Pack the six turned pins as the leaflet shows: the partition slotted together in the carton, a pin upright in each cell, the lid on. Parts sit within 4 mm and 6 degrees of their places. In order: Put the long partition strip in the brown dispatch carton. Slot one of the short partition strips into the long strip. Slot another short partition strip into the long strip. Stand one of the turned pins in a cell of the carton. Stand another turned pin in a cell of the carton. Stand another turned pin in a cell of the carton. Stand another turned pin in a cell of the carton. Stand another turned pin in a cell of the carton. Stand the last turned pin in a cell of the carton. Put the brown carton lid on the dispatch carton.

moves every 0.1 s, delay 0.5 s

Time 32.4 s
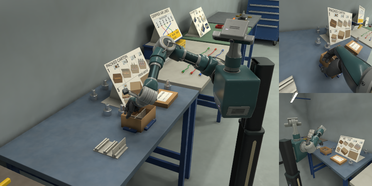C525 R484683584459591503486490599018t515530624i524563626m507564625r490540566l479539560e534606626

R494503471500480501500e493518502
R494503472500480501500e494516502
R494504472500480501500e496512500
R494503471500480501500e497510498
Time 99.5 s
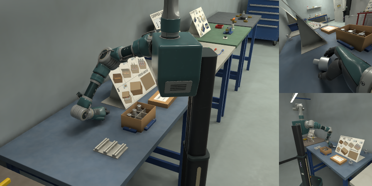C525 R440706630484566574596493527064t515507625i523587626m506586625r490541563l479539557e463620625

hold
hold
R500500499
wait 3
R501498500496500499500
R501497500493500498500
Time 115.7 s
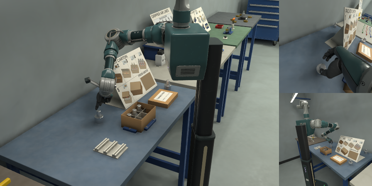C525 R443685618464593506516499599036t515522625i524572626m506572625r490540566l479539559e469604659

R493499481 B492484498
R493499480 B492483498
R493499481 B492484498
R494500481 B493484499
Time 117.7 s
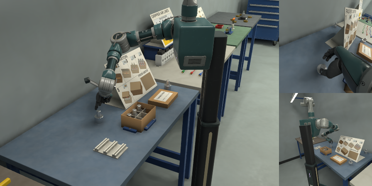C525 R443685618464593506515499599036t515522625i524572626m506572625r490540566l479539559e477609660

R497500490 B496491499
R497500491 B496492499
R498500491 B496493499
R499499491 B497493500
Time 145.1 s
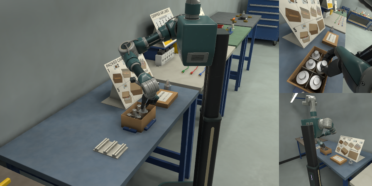C525 R507686611468593517545499589016t515531624i523563626m505562625r489543556l478542551e489622652

Rt500498500i499502500m500502500
Rt500498500i500502500m500503500
Rt500496500i500504500m500504500
hold
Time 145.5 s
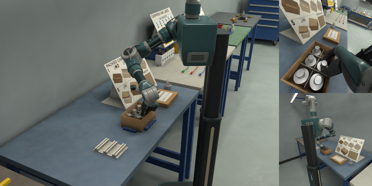C525 R507693611468593518545499589018t515531624i524564626m506563625r489543556l478542551e491628652

Rm500502500r500498503l500500502
R501494499t500495500i500504500m501504500r500498506l501498505
R501485499m501504500r500499504l501497505e494488499
R501476506r500501505l501498505e489480504
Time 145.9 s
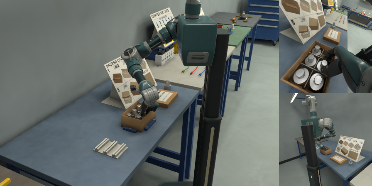C525 R507694611468593517545499589023t515528624i523566626m505566625r489543556l478542551e491628652

R501471517r500500505l500500503e485475514
R500471531l500500502e482469524
R500475541l500500502e480457527
R500481545500501500500e481448525
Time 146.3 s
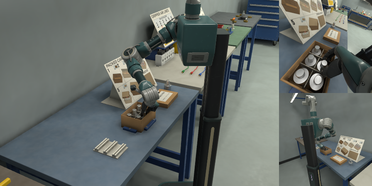C525 R507692611468593517545499589032t515524624i523571626m506570625r490541560l478541554e491626652

R500486546r500500501e486453528
R501493541e493472530
R501500533
R501504521
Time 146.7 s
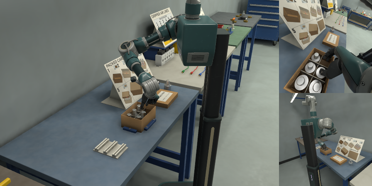C525 R507682620468593517545499589036t515521624i523572626m506572625r490541565l478540558e484613660

R501502509
hold
hold
hold
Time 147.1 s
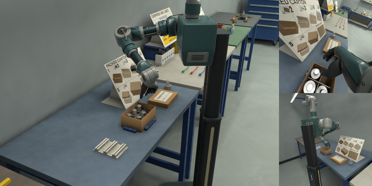C525 R507677638468593517545500589036t515521624i523572626m506572625r490541566l478539559e481601671

hold
B496503500
B489509500
R502500498 B480517500
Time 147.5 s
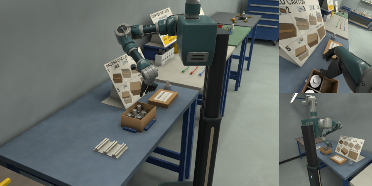C525 R507678642468593517545499589036t515521624i523572626m506572625r490541566l478539559e481601673

B471525500
B464531500
B458536500
B453540500
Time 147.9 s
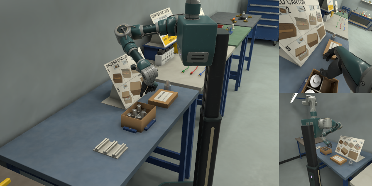C525 R508678641468593517545499589036t515521624i523572626m506572625r490541566l478539559e483601672

B449543500
B446546500
B445547501
B445547501
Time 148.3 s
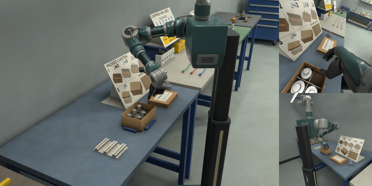C525 R522678628468593517545499589036t515521624i523572626m506572625r490541566l478539559e496601660

B446546500
B448544500
B452540500
B458535500
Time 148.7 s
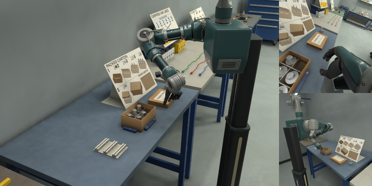C525 R543678610468593517545499589036t515521624i523572626m506572625r490541566l478539559e517601642

B464530500
B471525500
B479518500
B488511500
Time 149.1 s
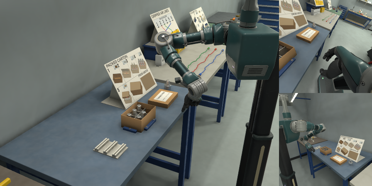C525 R565678592468593517545499589036t515521624i523572626m506572625r490541566l478539559e538601624

hold
hold
hold
hold
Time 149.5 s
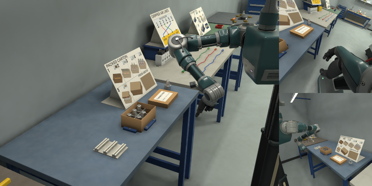C525 R577678581468593517545499589036t515521624i523572626m506572625r490541566l478539559e551601613

hold
hold
hold
hold
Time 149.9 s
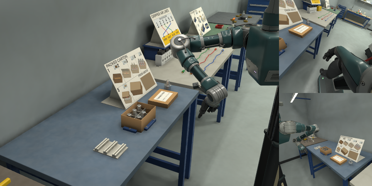C525 R577678580468593517545499589036t515521624i523572626m506572625r490541566l478539559e552601612

hold
R499496512
R496493526
R493493542500501500500
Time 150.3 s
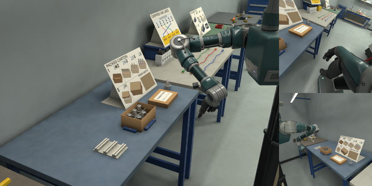C525 R578678580468593517545499589036t515521624i523572626m506572625r490541566l478539559e552601612

R491495552
R490497557499502499500
R490498557
R490499557500502499500
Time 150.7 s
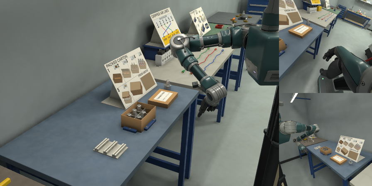C525 R577677585468593517545499589036t515521624i523572626m506572625r490541566l478539559e552598617

R491499556500502499500
R491500556e542490563
R490500556499501500500
R490501558500502500500
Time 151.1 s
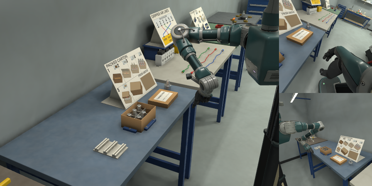C525 R573676608469594517547500588036t515521624i523572626m506572625r490541566l478539559e559590640

R489501557500502500500
R490502557500502499500
R489501557
R489502558500501500500
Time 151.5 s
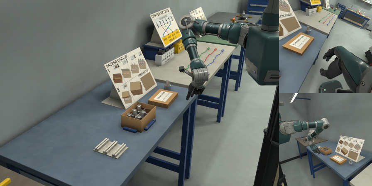C525 R569676631471594516548500587036t515521624i523572626m506572625r490541566l478539559e575585664

R489502558500502500500
R490502558
R489502558500502500500
R489503558
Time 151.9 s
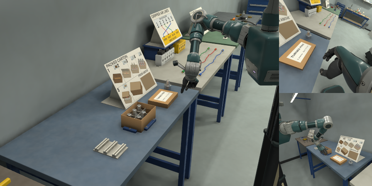C525 R565677655472595517551500586036t515521624i523572626m506572625r490541566l478539559e596581679

R488503558500502500500
R489504557
R489505557500502500500
R490506557
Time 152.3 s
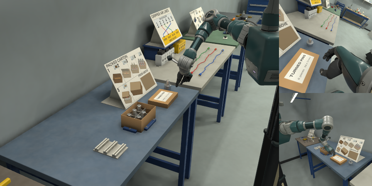C525 R561678680473595517553500585036t515521624i523572626m506572625r490541566l478539559e614583686

R490507555
R491509545
R493510532
R496509516
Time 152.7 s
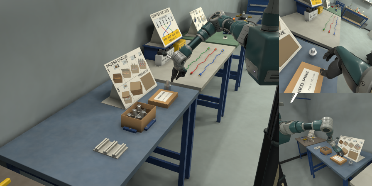C525 R557680704475595516555500584036t515521624i523572626m506572625r490541566l478539559e620585687

R499507504
R501504499
hold
R501500498
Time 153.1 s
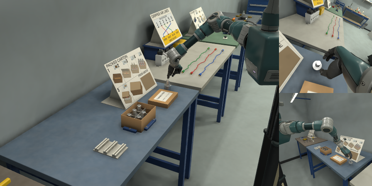C525 R554684723475596516555500583036t515521624i523572626m506572625r490541566l478539559e616586686

hold
hold
hold
hold
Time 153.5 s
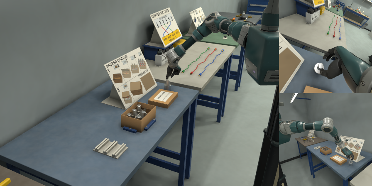C525 R553686725475595516555500583036t515521624i523572626m506572625r490541566l478539559e614586686

hold
hold
R501499497
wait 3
R500504500t500502500i501497499m500498500
R499510501501501501500t500503500m500499500
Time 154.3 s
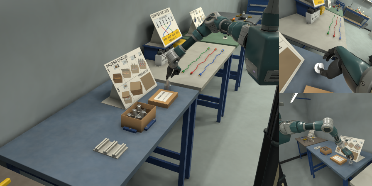C525 R553687724475595516555500583036t515521624i523572626m506572625r490541566l478539559e614586686

R498514501t501509499i500495499m500496499r500500498l501500498e487510495
R498513500t500503500i500497500m500496500r501500500l501500500e491511496
R500512499t500507501i500492501m500491501e493510497
R501509499500500500500t500501500i500500501m500500501r500500501e493507497
R502505499t501515496i499493498m500494498r500500498l500500499e495505498
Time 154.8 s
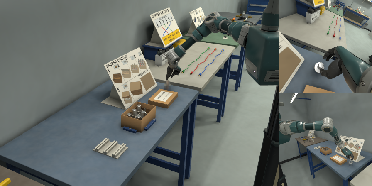C525 R553688724475595516555500583034t515522624i524571625m506571625r490541566l478539559e611587685

R501501499t500499500i500496500m500496500r499500500l500500501e497504499
Rt500509498i499494499m500494499r500500499l500500499
Rt502522492i498488496m499490496r500500498l500500498
Rt504535484i497484493m499486492r500500497
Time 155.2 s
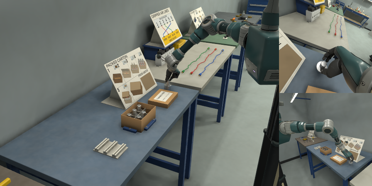C525 R552694724474595517556500583021t515529625i524565626m506565625r491541566l479539559e608590684

Rt504531487i498485495m499487494r500500497l501500497
Rt504529488r500500497
R502498500r500500497l501501498
Rt504526490i498486495m500487495r500500497l500501498
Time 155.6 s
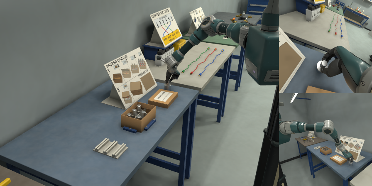C525 R552695724475595517556500583018t515530624i524563626m506562625r490540565l479539559e608591684

R502498500t503523491i498488495m500489495l500500498
Rt503521492i498489496m501490496r500501497l500500498
Rt503520493i498490496m501491496l500501498
Rt503519494i498491497m500492497l500501498
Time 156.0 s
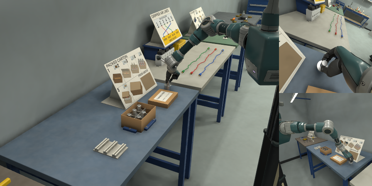C525 R552695724475595517556500583016t515532624i524562625m505563625r490540561l479539555e608591684

R501493498t502518494r499501499
R500484495l500501499e512500504
R498476490500497500500r500501499e519498506
R497475484500491500500e522498507
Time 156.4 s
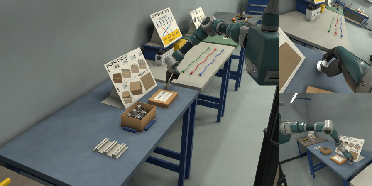C525 R552695725475595517556500583016t515531624i524562625m506562625r490541558l479540552e608591684

R495476479500485500500t503519494i498490497m500491496r500501499e521496506
R493480476500482500500e521499504
R492483476500482501500e517499504
R493487475500481500500e515500502
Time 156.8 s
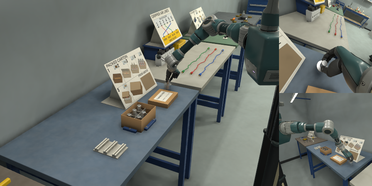C525 R551691723475595517555500584016t515531624i524562625m505562625r490542557l478542551e613591686

R492487475500481500500
R493488474500481500500
R493489474500481501500t502517494m500492496
R492490474500481501500
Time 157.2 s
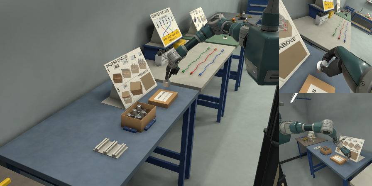C525 R548683715472595511535500594016t515532624i524563626m505562625r490543556l478542551e622589687

R492490474500481500500
R492490474499481500500
R492491474499481500500
R492491474500482501500
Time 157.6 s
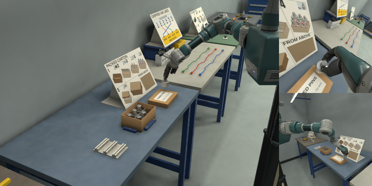C525 R544679705470595503509499600016t515532624i524563626m505562625r490543556l478542551e627589688

R492492474500482501500t503518494
R491492473500481500500
R491492473500481500500
R491492473500481501500
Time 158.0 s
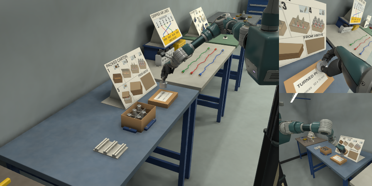C525 R540676694471595495482500598016t515532624i524563626m505562625r490543556l478542551e630589688

R492492474500481501500
R492492474500481500500
R491492473499481500500
R491493473499481501500
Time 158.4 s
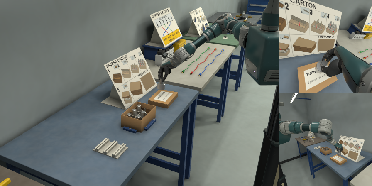C525 R536674684473596488457499590016t515532624i524563626m505562625r490543556l478542551e631588688

R491493473500482501500
R491494473500482500500
R491493473500481500500
R491494474500481501500
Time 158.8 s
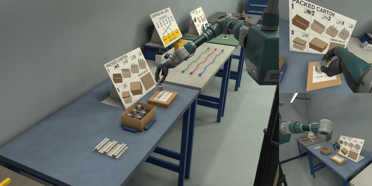C525 R532672673477596481435499576016t515532624i524563626m505562625r490543556l478542551e630588688

R491494474500481501500
R491494473500482501500
R490494472500482501500e484497498
R491494473500482500500e482496497
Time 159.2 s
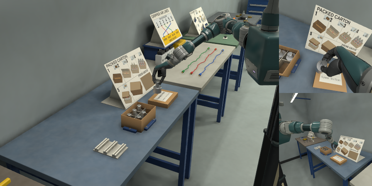C525 R528671663483596476417500556016t515532624i524563626m505562625r490543556l478542551e627589688

R491495473500481500500e481496497
R491496473500481500500t501518494i498489496m501492497e480498496
R491496473499481501500e478497495
R491495472499482501500e476496494
